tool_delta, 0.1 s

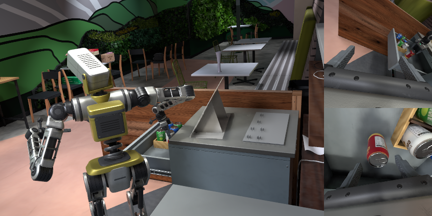R -28 800 1859, 31 95 1, -4 0 100, 81. L -683 630 1661, 46 33 82, 88 -25 -40, 110. Base. Camera 950, -3 31 95, 100 10 0

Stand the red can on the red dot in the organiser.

R500499531 B500500500
